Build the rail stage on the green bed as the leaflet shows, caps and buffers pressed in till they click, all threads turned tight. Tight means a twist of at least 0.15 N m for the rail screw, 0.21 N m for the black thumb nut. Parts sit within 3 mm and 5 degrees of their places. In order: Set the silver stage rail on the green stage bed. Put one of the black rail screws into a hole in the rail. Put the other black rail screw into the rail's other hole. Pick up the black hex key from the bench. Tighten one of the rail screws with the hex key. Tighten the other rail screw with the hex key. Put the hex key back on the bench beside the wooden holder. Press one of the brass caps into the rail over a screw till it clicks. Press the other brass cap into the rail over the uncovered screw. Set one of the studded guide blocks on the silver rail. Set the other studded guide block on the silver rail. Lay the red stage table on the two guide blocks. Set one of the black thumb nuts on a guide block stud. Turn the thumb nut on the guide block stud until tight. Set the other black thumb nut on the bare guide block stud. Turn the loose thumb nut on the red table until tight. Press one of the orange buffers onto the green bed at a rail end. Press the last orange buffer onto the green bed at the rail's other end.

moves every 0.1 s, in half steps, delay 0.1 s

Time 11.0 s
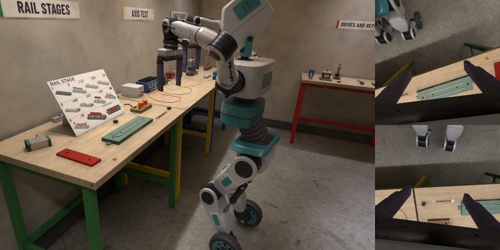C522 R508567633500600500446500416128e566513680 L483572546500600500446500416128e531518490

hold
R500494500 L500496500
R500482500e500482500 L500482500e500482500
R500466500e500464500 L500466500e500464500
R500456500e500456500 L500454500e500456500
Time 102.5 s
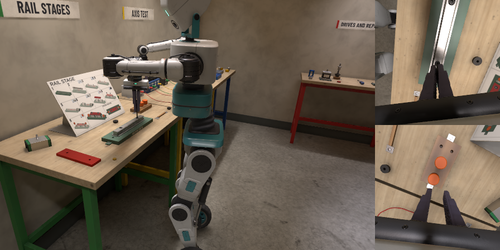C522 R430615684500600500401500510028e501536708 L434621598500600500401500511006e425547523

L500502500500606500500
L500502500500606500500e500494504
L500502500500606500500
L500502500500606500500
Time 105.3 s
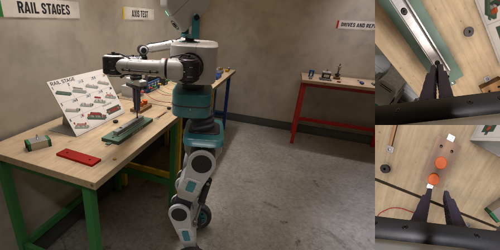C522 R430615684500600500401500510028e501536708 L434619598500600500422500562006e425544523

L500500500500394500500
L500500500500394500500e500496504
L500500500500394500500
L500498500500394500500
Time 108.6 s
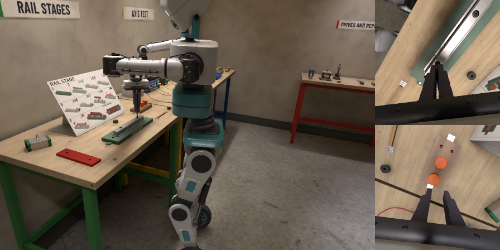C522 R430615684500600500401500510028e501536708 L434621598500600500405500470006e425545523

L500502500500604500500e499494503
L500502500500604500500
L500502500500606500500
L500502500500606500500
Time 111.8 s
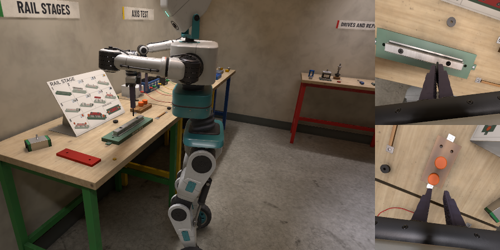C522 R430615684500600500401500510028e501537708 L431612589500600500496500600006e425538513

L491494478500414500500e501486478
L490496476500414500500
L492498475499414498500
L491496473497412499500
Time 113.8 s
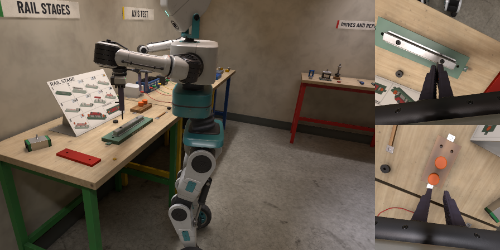C522 R430615684500600500401500510028e501536708 L421609564500600500525500403006e429530490

L494518481
L498518494
L500510500
hold
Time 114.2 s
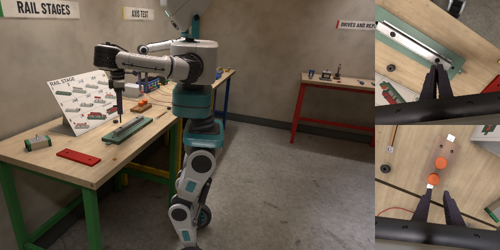C522 R430615684500600500401500510028e501536708 L420612560500600500532500405006e430532487

L500500500
hold
L500502500500498500500
L500514500500494500500
L498526501500490500500
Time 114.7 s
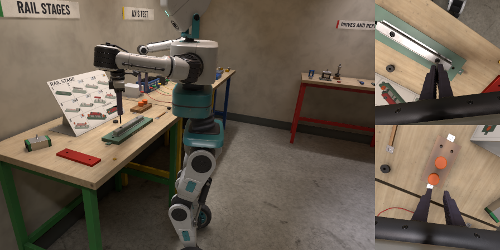C522 R430615684500600500401500510028e501536708 L420613560500600500532500405006e430532487

L498528501500488500500
L500524500501492502500
L500520500501496502500
L500516500
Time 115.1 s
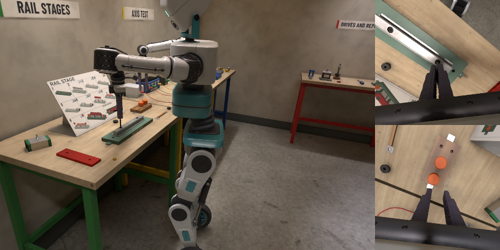C522 R430615684500600500401500510028e501536708 L420618560500600500539500408006e429535487

L500510500
hold
hold
L500502500500544500500e500494504
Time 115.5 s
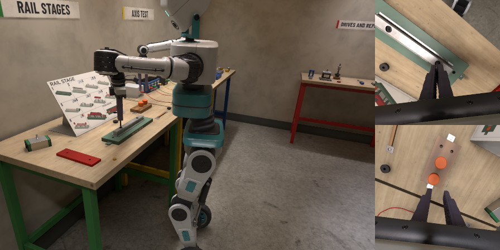C522 R430615684500600500401500510028e501536708 L420620560500600500539500408006e429536487

L500502500500588500500
L500502500500604500500
L500502500500606500500
L500502500500606500500e500502500
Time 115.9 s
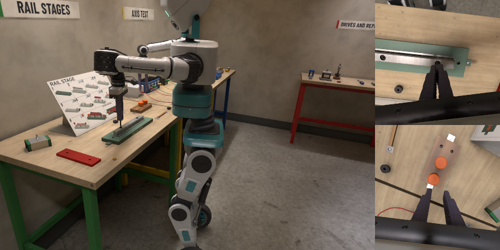C522 R430615684500600500401500510028e501536708 L420620560500600500478500402006e429536487

L500502500500604500500
L500502500498604501500
L500502500500606500500e499502503
L498502501500606500500
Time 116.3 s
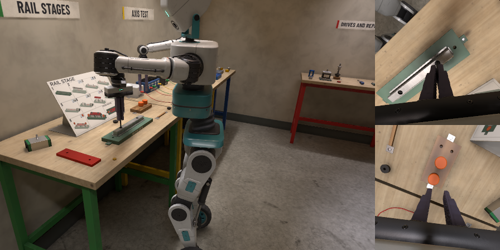C522 R430615684500600500401500510028e501537708 L420620560500600500415500447006e429537487

L500502500500604500500
L500502500501604502500e501500497
L499502498501604502500
L498502501500604500500
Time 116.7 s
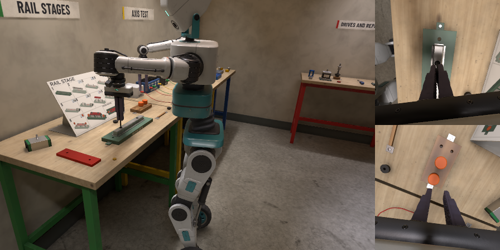C522 R430615684500600500401500510028e501536708 L420620560500600500401500515006e429537487

L498502501500604500500e500500500
L498502501500604500500
L498502501501606502500
L500502500501606502500e500500500
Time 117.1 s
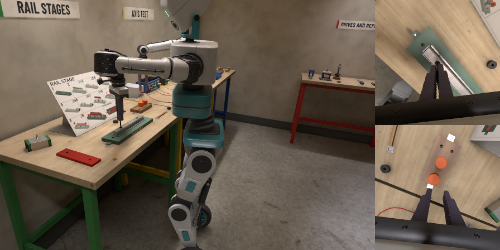C522 R430615684500600500401500510028e501537708 L420620560500600500450500586006e429538487

L498502501501604502500
L498502501500604500500
L498502501500604500500
L498502501500604500500e500500500
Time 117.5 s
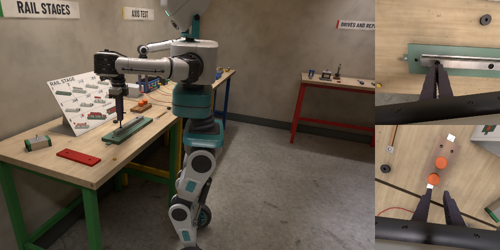C522 R430615684500600500401500510028e501536708 L420620560500600500527500596006e429538487

L498502501500604500500
L498502501500604500500
L498502501503596501500e501500497
L500494500503560501500
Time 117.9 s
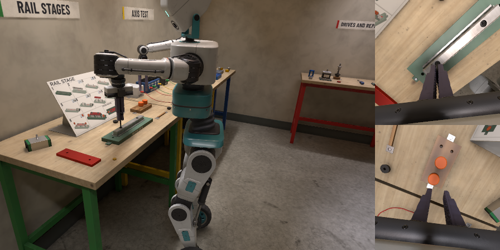C522 R430615684500600500401500510028e501537708 L420620560500600499587500549006e429539488

L498488501500514500500
L498488501500458500500
L500494500500414500500
L502498499500396500500e501494497
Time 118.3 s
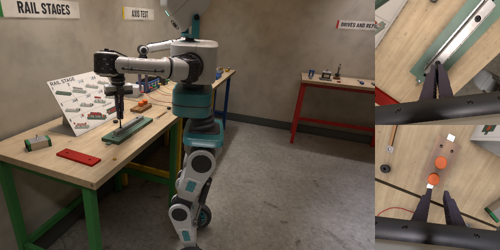C522 R430615684500600500401500510028e501536708 L420619560500600500584500554006e429538487

L500500500500394500500
L500500500500394500500
L500500500500394500500e500494504
L500500500500394500500
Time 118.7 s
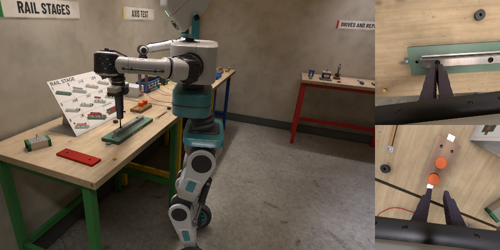C522 R430615684500600500401500510028e501536708 L420619560500600500519500598006e429537487

L500500500500394500500
L500500500500394500500e500498500
L500500500500394500500
L500500500500394500500e500492504
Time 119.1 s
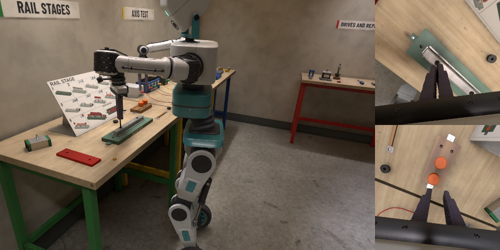C522 R430615684500600500401500510028e501536708 L420619560500600500442500581006e429536487

L500500500500394500500
L500498500500394500500
L500500500499392498500
L500500500500392500500e500496500
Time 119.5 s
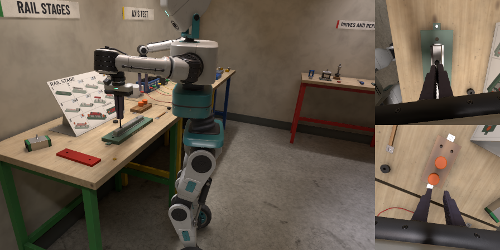C522 R430615684500600500401500510028e501536708 L420619560500600500401500513006e429536487

L500500500500394500500
L500500500500394500500e501490502
L500500500500394500500
L500498500500394500500
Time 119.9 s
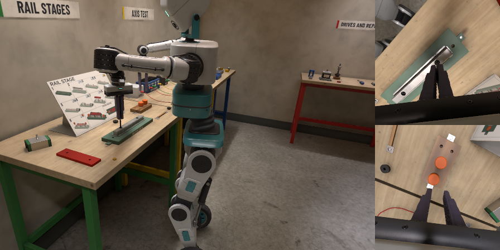C522 R430615684500600500401500510028e501536708 L420619560500600500422500437006e429535488

L500500500500394500500e500496500
L500500500500392500500
L501500502502392499500
L500500500502394499500e501496502
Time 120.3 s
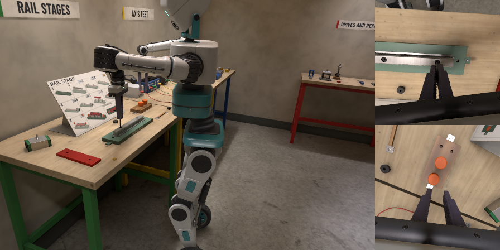C522 R430615684500600500401500510028e501536708 L420618560500600500493500400006e429534488

L500500500500394500500
L500500500500394500500e501490502
L500500500500402500500
L500498500500438500500
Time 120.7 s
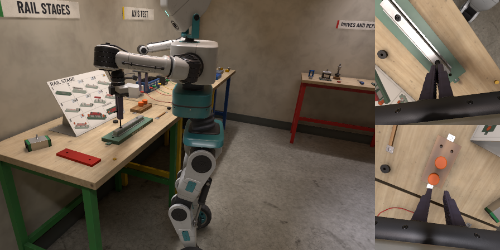C522 R430615684500600500401500510028e501536708 L420619560500600500560500420006e429532488

hold
L500500500
L500500500500500500500
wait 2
L500502500
L500504500
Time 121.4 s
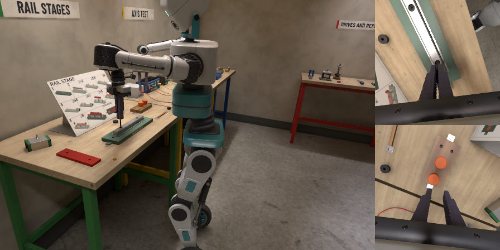C522 R430615684500600500401500510028e501536708 L420619560500600500579500439006e429532488

L500510500
L500512500500506500500
L500508500501544502500
L500504500500586500500e500500500
